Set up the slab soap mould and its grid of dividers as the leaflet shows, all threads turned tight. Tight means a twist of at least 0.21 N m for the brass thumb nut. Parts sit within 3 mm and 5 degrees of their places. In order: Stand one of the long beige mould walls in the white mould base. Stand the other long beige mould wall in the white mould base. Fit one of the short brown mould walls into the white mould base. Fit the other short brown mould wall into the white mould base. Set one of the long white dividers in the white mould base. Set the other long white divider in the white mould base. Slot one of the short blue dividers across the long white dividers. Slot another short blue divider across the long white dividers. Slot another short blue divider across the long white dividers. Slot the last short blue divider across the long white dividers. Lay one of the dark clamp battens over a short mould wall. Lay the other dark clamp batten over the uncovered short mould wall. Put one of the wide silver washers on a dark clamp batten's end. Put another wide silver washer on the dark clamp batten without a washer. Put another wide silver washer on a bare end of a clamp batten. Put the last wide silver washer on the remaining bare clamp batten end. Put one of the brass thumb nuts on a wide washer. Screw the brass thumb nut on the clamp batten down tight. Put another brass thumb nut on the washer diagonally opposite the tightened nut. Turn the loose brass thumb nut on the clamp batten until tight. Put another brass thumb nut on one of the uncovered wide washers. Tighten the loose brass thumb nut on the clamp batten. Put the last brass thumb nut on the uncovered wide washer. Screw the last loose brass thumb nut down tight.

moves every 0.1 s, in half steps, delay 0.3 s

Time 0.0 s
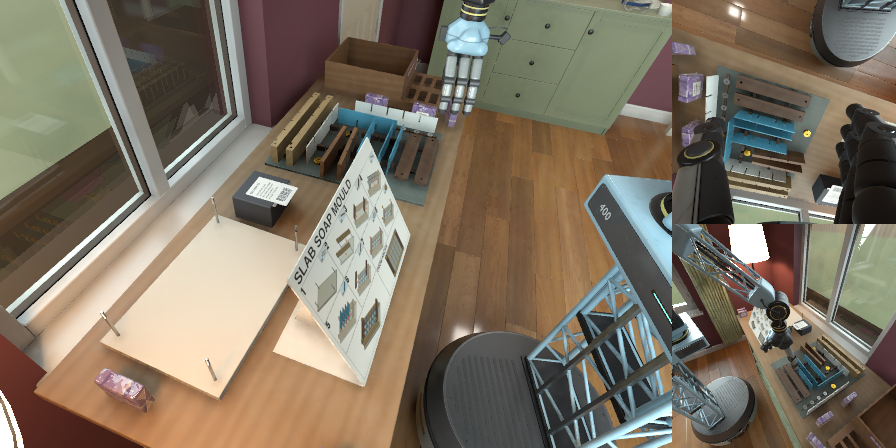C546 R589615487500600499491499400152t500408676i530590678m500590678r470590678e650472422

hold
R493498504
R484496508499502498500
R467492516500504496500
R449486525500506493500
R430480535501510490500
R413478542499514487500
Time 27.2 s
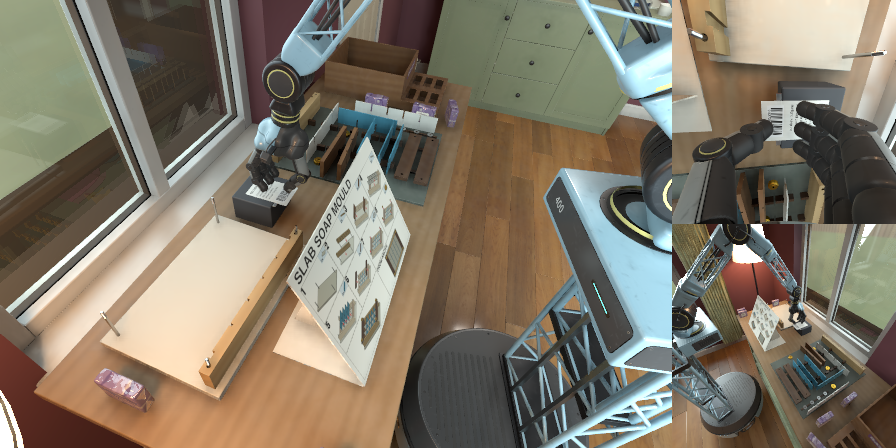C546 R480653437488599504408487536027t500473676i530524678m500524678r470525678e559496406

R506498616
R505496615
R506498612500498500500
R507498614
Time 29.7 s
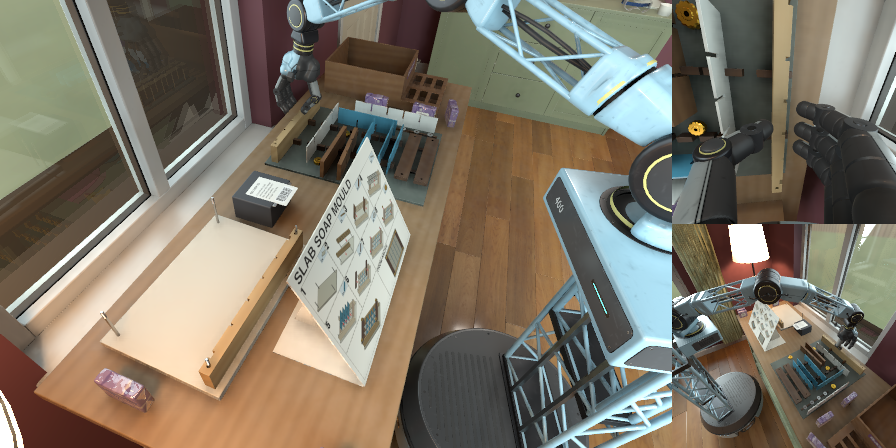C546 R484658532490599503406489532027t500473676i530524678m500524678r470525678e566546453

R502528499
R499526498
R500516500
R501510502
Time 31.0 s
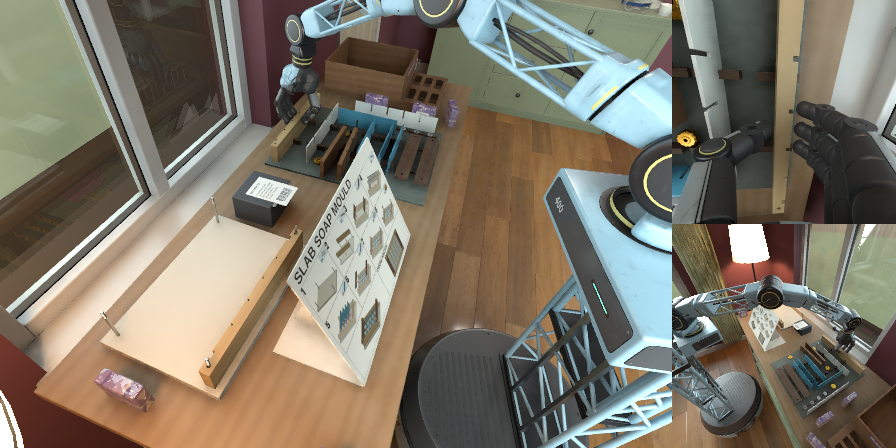C546 R484666531491600503406491532025t500474676i530523678m500523678r470523678e564551454

Rt500509497i500496499m500496499r500494498
Rt500519492i500491496m500491496r500489496
Rt500526487i500487494m500487494r500485494
R500492500t500524488m500488495r500486495
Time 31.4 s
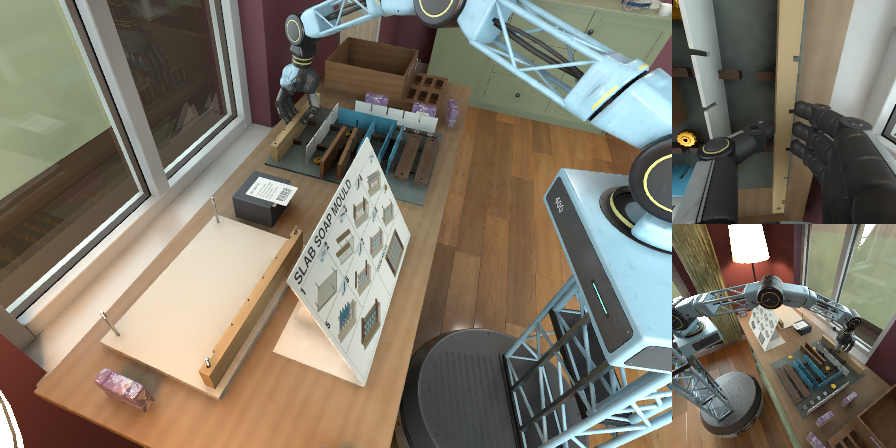C546 R484666531491600503406491532019t500477676i530519678m500519678r470519678e564551454

R500480500t500526488i500486495m500487495r500485495
R500460500m500486495
R502442499
R501420497500496500500
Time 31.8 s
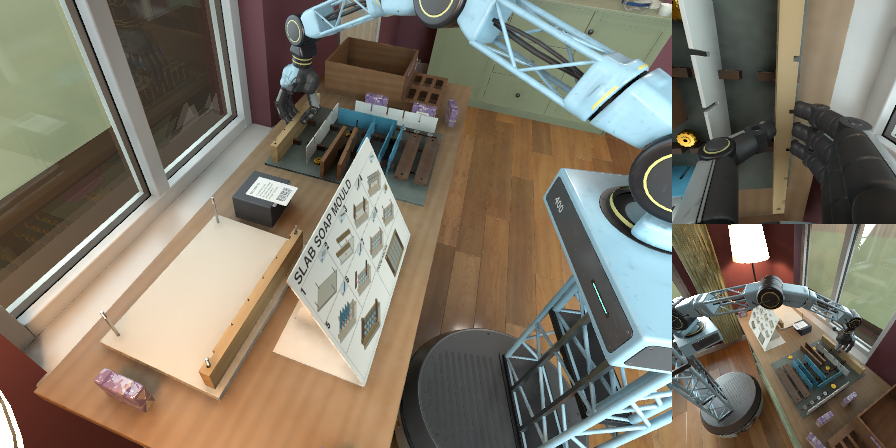C546 R484666531491600503406491532016t500479675i530518677m500518677r470518678e564551454

R502404492500488500500
R500404471500470500500
R499422438500452500500
R497448410499436498500e530418480
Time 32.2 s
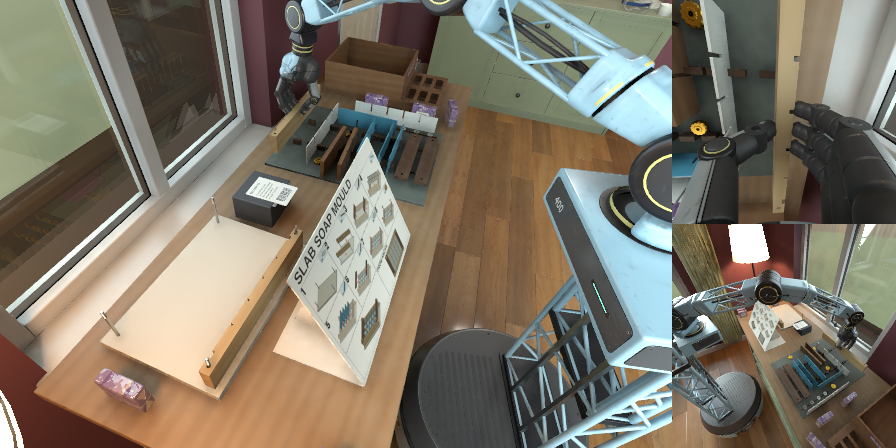C546 R484653531491600503405491530016t500479675i530518677m500518677r470518678e567540452

R496468394499428498500e528428481
R496484394499424498500e527440482
R497490399500422500500e522452485
R496492401500420500500e519462489
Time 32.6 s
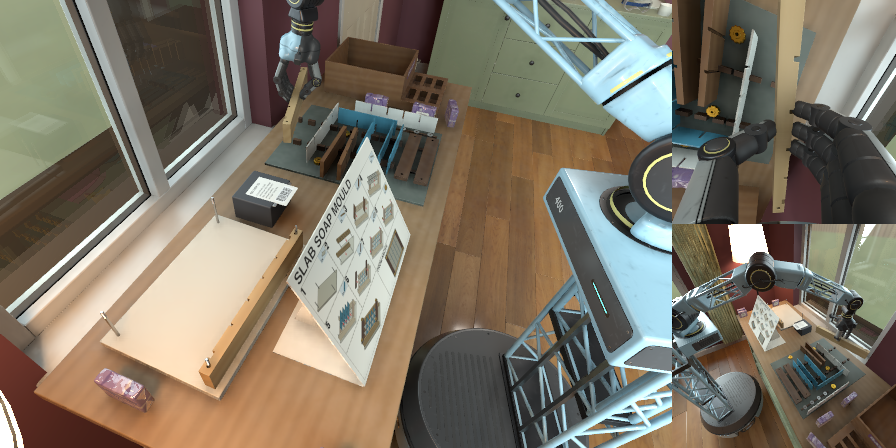C546 R484639517491600499401491494016t500479675i530518677m500518677r470518678e572523448

R496490404499422498500e516470492
R493490408499422498500
R490492410499422498500
R488492411499422498500
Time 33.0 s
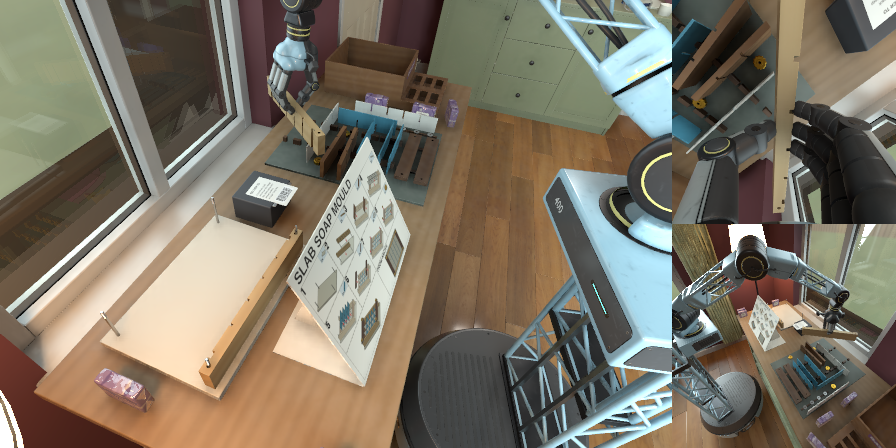C546 R483637496492600495420491441016t500479675i530518677m500518677r470518678e577514445

R484490412499422498500
R481490411497422499500
R477492412497422499500
R474492411500422500500
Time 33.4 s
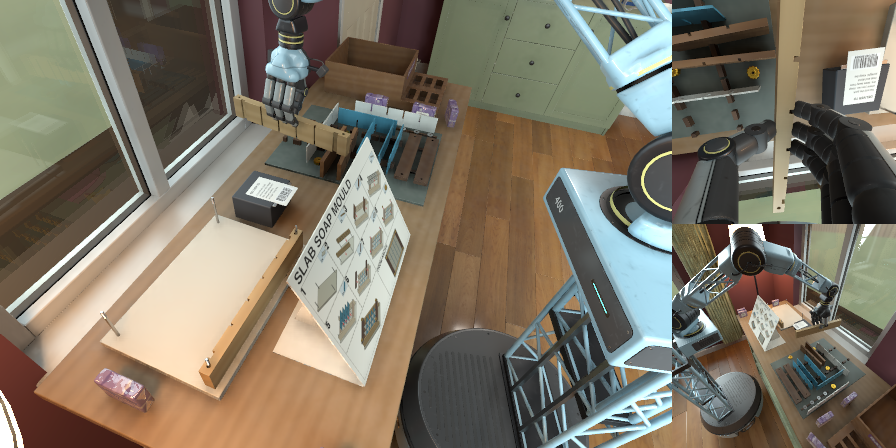C546 R481635477497600492464491407016t500479675i530518677m500518677r470518678e577511443

R471490411500422500500
R469490408499422498500
R462490408499422498500
R455490405499424498500
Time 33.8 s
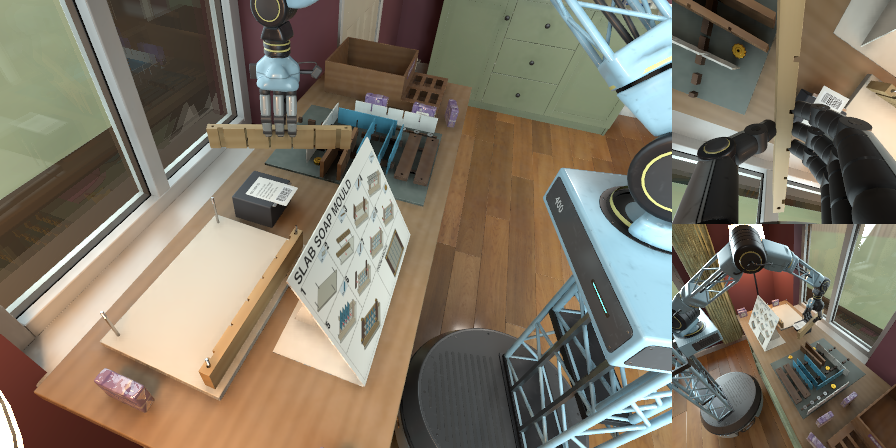C546 R477634459502600491521491403016t500479675i530518677m500518677r470518678e574510440

R452490400498426501500e461520481
R449490399498430501500e458522477
R447490403500436500500e451524470
R444490403500452500500
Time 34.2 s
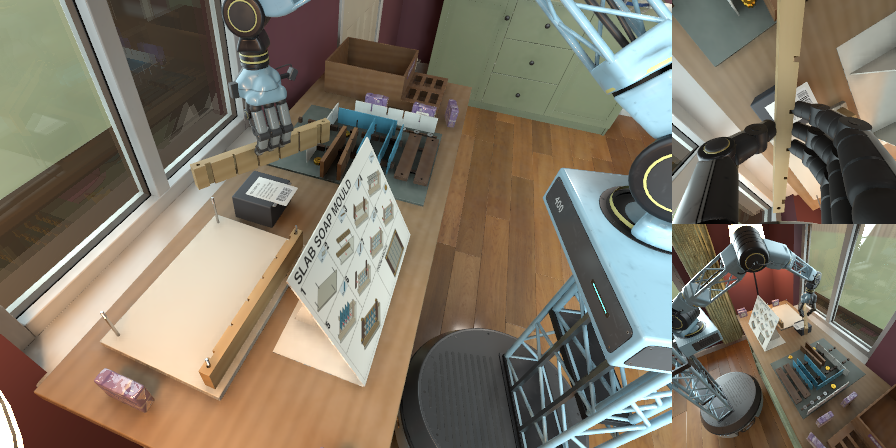C546 R469632439507599493569490429016t500479675i530518677m500518677r470518678e567513436

R443492401500476500500
R445500407
R449516414
R462532434
